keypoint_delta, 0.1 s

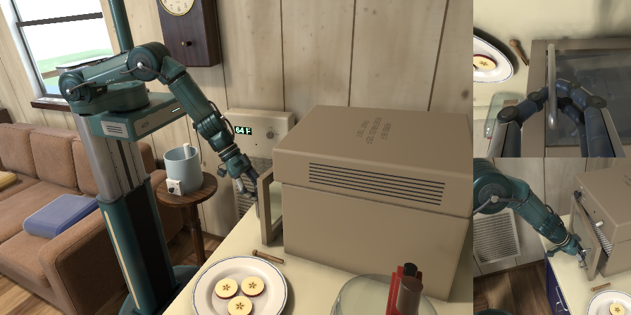R 8 480 733, 47 82 -34, 58 0 81, 0, tips 0 -8 122, 10 9 123, -10 0 121. Camera 1526, -4 44 90, 100 10 0

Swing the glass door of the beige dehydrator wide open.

R472500545488500489492500486t500518490i500482491m500493496
